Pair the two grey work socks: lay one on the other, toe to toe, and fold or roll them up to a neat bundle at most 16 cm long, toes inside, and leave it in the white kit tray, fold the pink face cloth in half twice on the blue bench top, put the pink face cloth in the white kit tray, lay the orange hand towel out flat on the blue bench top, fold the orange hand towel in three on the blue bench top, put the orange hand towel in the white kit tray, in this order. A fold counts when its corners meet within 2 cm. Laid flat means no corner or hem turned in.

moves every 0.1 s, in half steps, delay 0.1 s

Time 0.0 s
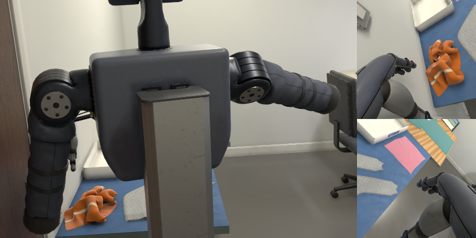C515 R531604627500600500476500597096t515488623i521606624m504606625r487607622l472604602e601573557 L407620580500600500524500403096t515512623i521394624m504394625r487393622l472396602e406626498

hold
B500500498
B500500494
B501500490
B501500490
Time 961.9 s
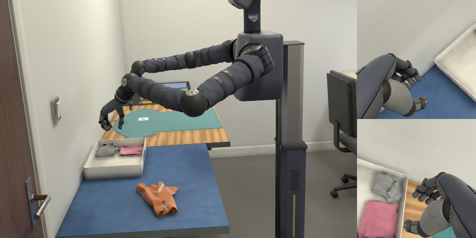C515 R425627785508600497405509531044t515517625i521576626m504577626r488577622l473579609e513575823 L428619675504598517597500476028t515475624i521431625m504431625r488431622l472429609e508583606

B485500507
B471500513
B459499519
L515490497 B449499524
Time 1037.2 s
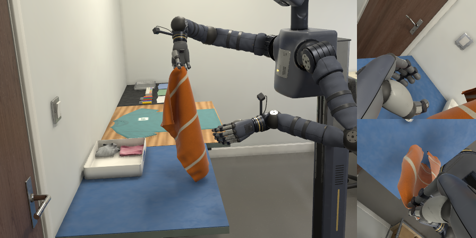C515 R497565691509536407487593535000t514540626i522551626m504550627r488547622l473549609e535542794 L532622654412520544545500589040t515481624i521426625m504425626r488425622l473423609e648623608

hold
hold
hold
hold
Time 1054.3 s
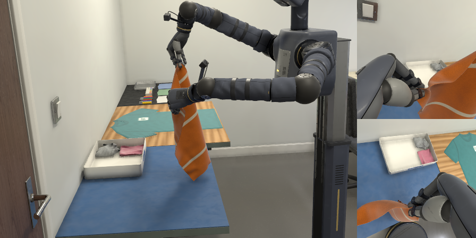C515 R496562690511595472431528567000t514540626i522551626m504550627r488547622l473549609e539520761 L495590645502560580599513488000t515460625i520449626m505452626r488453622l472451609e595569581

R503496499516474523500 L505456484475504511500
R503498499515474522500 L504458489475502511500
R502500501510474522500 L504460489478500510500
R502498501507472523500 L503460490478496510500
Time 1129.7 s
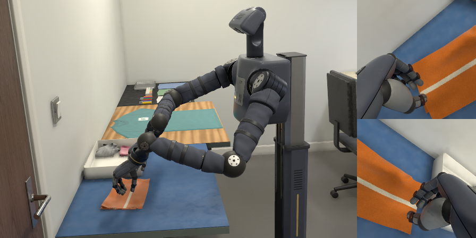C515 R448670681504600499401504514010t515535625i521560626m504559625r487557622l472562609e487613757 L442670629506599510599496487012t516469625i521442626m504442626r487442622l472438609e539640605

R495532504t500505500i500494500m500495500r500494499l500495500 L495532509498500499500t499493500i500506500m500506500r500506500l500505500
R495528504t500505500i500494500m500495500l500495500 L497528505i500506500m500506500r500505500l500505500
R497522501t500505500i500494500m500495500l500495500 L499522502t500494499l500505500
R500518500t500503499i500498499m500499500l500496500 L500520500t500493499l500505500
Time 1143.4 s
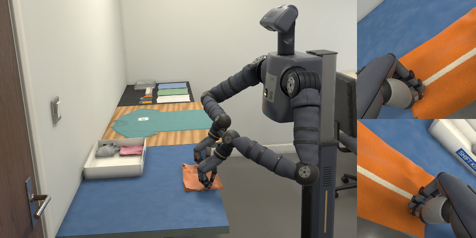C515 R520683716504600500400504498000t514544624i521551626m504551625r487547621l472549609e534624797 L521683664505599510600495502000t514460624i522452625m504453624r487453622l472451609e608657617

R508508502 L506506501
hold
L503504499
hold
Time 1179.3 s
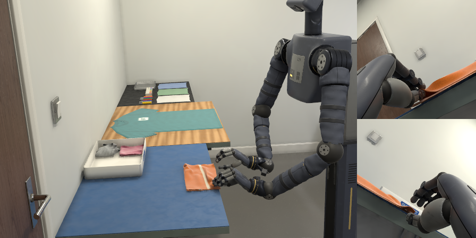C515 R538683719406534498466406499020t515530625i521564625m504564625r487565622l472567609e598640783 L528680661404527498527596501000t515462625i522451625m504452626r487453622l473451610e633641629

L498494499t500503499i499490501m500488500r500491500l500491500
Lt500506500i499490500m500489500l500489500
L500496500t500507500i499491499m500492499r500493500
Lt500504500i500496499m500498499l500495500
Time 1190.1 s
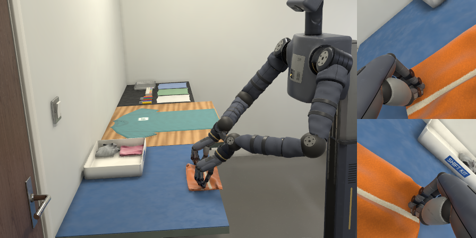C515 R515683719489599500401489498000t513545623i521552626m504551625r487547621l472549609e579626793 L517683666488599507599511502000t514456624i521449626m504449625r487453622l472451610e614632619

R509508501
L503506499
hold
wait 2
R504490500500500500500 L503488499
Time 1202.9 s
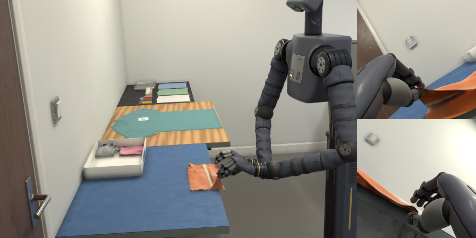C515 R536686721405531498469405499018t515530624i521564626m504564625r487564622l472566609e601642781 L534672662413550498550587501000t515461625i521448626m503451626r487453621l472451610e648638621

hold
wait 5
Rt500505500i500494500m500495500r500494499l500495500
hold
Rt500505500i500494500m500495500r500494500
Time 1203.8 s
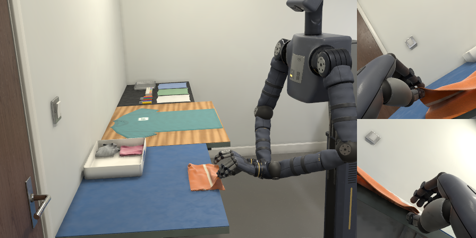C515 R536685720405531498469405499014t515532624i521561626m504562625r487561622l472564609e601642781 L534672662413550498550587501000t515461625i521448626m503451626r487453621l472451610e648638621

Rt500504500i500493500m500495500r500495500l500495500
Rt500504500i500494500m500495500r500495500
Rt500504500i500493499m500495500r500494500l500495500
Rt500504500i500493499m500495500r500495500l500495500
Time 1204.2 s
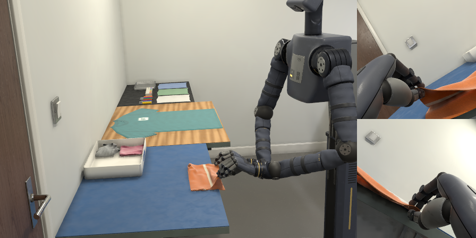C515 R536685721405531498469405499003t515537624i521554626m504555626r487554622l472558609e601642781 L534672662413550498550587501000t515461625i521448626m503451626r487453621l472451610e648638621

Rt500505500i500493499m500494500r500495500l500495500
Rt500507499m500494499r500495500l500495500
Rt500504499i500496499l500495500
Rt500511497i499494498
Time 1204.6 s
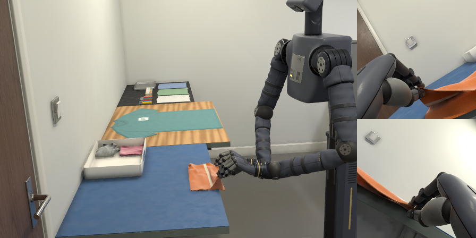C515 R536685721405531498469405499000t515536626i522551626m504552627r487548622l472552609e601642781 L534672662413550498550587501000t515461625i521448626m503451626r487453621l472451610e648638621

Rt501517495i499491497m500496498
Rt501521493i498489496m500495497
hold
hold
hold
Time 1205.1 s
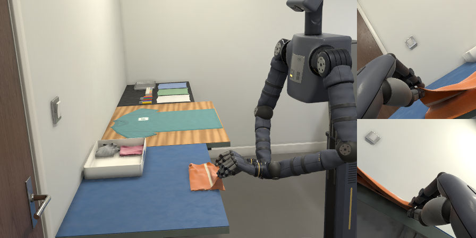C515 R536685720405531498469405499000t515538626i520551626m504550625r487547622l472549609e601642781 L534672662413550498550587501000t515461625i521448626m503451626r487453621l472451610e648638621

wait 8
R499492502499500497500
R497482501500500493500
R495478501499498490500
R495478501499498490500
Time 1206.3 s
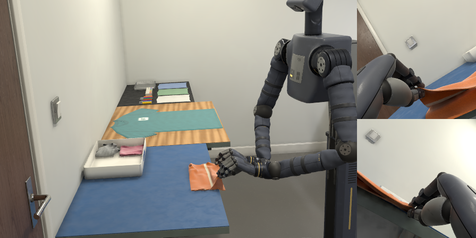C515 R536682721407536498464407499000t515538626i520551626m504549625r487547622l472549609e600641785 L534672662413550498550587501000t515461625i521448626m503451626r487453621l472451610e648638621

R492478502499500490500e486488524
R490480501500500488500
R488480500502500485500
R487480502500500484500
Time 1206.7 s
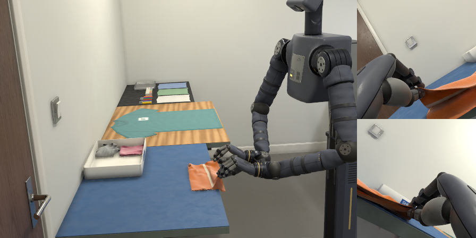C515 R534678721411545498455410499000t515538626i520551626m504549625r487547622l472549609e598638791 L534672662413550498550587501000t515461625i521448626m503451626r487453621l472451610e648638621

R490480501499500486500
R490482501501500487500
hold
R497496501499500497500
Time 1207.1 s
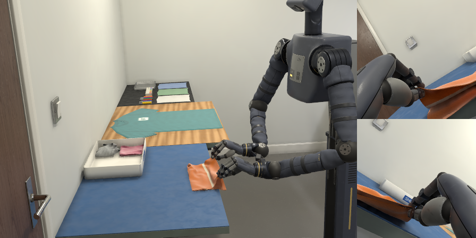C515 R532675721415553498447415499000t515538626i520551626m504549625r487547622l472549609e596636794 L534672662413550498549587501000t515461625i521448626m503451626r487453621l472451610e648638621

hold
hold
hold
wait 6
R504508500500500507500
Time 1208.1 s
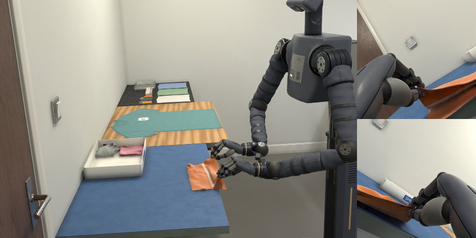C515 R532675721415553498447415499000t515538626i520551626m504549625r487547622l472549609e596636795 L534672662413550498550587501000t515461625i521448626m503451626r487453621l472451610e648638621

R510516499501500514500
R514522499501500519500
R514524499501500522500
R513526498501500519500
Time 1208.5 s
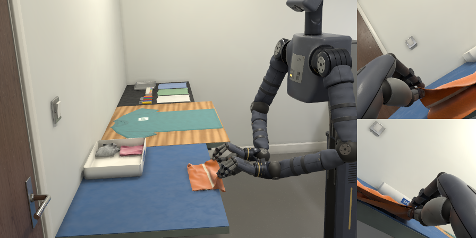C515 R534679721409541498459409499000t515538626i520551626m504549625r487547622l472549609e598639789 L534672662413550498550587501000t515461625i521448626m503451626r487453621l472451610e648638621

R510528499500500516500
R509528501499500513500
R507526500499500509500
R504516500
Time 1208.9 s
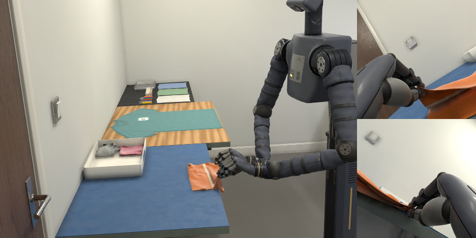C515 R536685721405531498469405499000t515538626i520551626m504549625r487547622l472549609e601641782 L534672662413550498550587501000t515461625i521448626m503451626r487453621l472451610e648638621

hold
R500500500500500500500
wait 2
Rt501516494i500492497m501499499r500503500l500502500
Rt501504497i501502499m500507500r500511501l499509501
Rt500493498i500510500m500512500r499515501l499516501
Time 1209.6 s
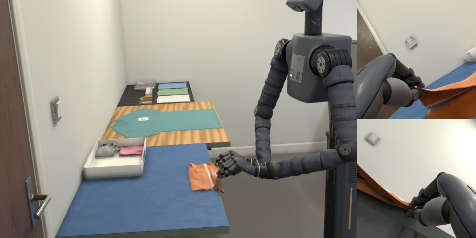C515 R536685721405531497469405499000t515537626i521551626m504550625r487548622l472550609e601641781 L534672662413550498550587501000t515461625i521448626m503451626r487453621l472451610e648638621

Rt500491499i500514500m500512500r500517501l500516500
Rt500489500i500515499m500511501r500510499l501510499
Rt500494501i500507500l501505499
Rt500498500
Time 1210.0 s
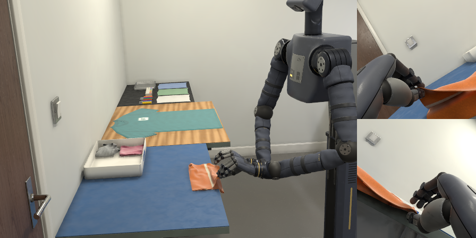C515 R536685721405531497469405499021t515529624i521565625m504563625r487565622l472567609e601641781 L534672662413550498550587501000t515461625i521448626m503451626r487453621l472451610e648638621

Rm500501500
Ri500499500
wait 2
R513500501
R526500499
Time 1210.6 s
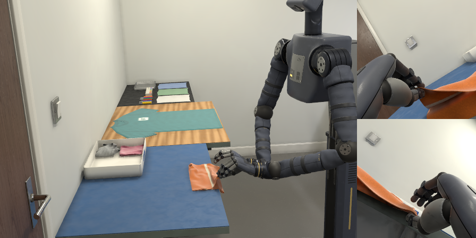C515 R536685721405531498469405499023t515528624i521566626m504565625r487566621l472568609e601642781 L534672662413550498550587501000t515461625i521448626m503451626r487453621l472451610e648638621

R528502491501500503500
R526502480
R517500466500500504500
R510498455
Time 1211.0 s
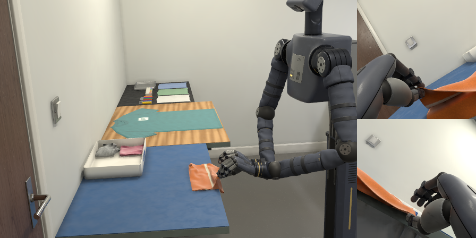C515 R542685718405530498470405499023t515528624i521566626m504565625r487566621l472568609e604643778 L534672662413550498550587501000t515461625i521448626m503451626r487453621l472451610e648638621

R506498450500500504500
R504498449499502506500
R504496454499500506500
R505496459500500504500
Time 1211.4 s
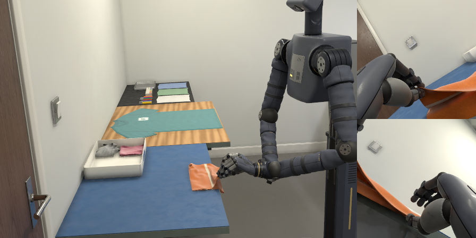C515 R543685707403525498475403500023t515528624i521566626m504565625r487566621l472568609e605644766 L534672662413550498550587501000t515461625i521448626m503451626r487453621l472451610e648638621

R502500476
hold
R500500500
hold
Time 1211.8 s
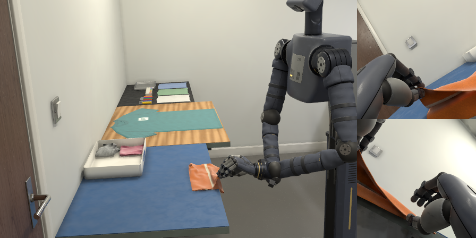C515 R544685702403524498476403500023t515528624i521566626m504565625r487566621l472568609e606644762 L534672662413550498550587501000t515461625i521448626m503451626r487453621l472451610e648638621

L498498499499500497500
R500500493 L497498498500500493500
R498498483 L497494501501500487500
R497498477 L496492500499500481500
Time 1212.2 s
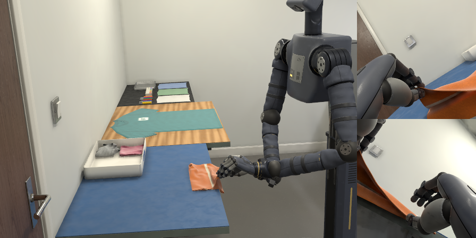C515 R544685701403524498476403500023t515528624i521566626m504565625r487566621l472568609e606644760 L533672662415553498553585501000t515461625i521448626m503451626r487453621l472451610e649638621

R496498475 L495490501500500479500
R495498474 L495492501500500479500
R492498474503500499500 L496492500499502481500
R490498478 L496492500500502484500
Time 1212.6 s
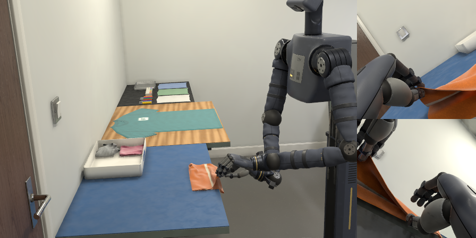C515 R543684696403524498476403500023t515528624i521566626m504565625r487566621l472568609e606643754 L532671662424565498565576501000t515460625i521448626m503451626r487453621l472451610e652639622

R489498480 L496494500500500488500
L497496501500500493500
hold
hold
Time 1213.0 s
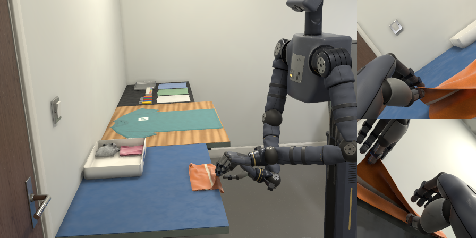C515 R541684692403524498476403499023t515528624i521566626m504565625r487566621l472568609e605642751 L532670662430571499571570501000t515460625i521448626m503451626r487453621l472451610e651638621

R500500500
hold
hold
hold
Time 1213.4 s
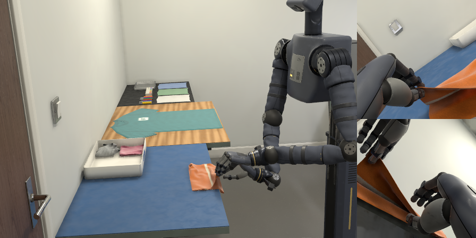C515 R541684692403524498476403499023t515528624i521566626m504565625r487566621l472568609e605642751 L532670662430571498571570501000t515460625i521448626m503451626r487453621l472451610e651638621

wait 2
R491496499
R479494500497498501500
R475494499
R478494501
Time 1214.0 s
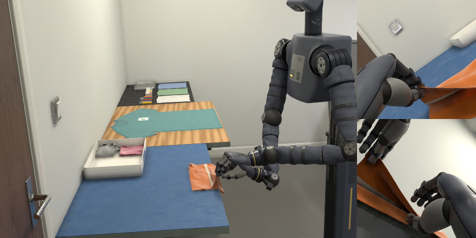C515 R538683692403524497476403500023t515528624i521566626m504565625r487566621l472568609e604641750 L532670662430571498571570501000t515460625i521448626m503451626r487453621l472451610e651638621

R483494502
R485494505
R489496510
R494498515
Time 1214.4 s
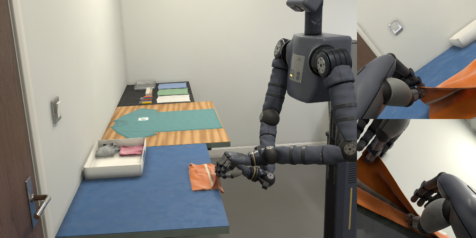C515 R534682693403524497476403500023t515528624i521566626m504565625r487566621l472568609e602641752 L532670662430571498571570501000t515460625i521448626m503451626r487453621l472451610e651638621

R496498519
R500498521
R500498521
R500500521
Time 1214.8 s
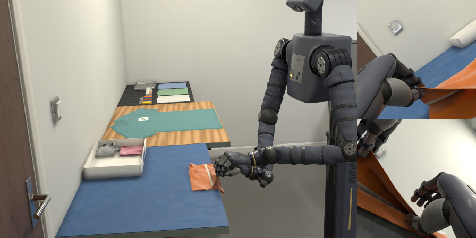C515 R534681697403524497476403500023t515528624i521566626m504565625r487566621l472568609e601642758 L532670662430571499571570501000t515460625i521448626m503451626r487453621l472451610e651638621

R500500521
R500500521
R500500521
R500500521
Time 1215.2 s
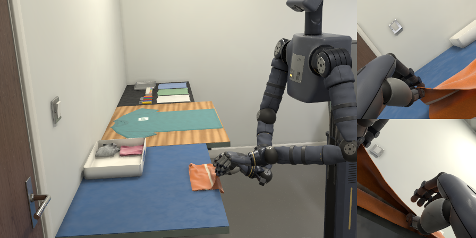C515 R533681701403524497476403500023t515528624i521566626m504565625r487566621l472568609e600642763 L532670662430571499571570501000t515460625i521448626m503451626r487453621l472451610e651638621

R500500521e491500520
R501498519
R498498511
R500500504
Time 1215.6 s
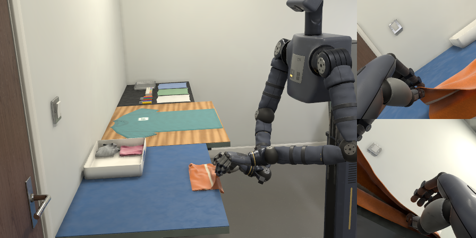C515 R533681706403524497476403500023t515528624i521566626m504565625r487566621l472568609e599642767 L532670662430571498571570501000t515460625i521448626m503451626r487453621l472451610e651639621

hold
hold
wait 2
R500500507
R500500516
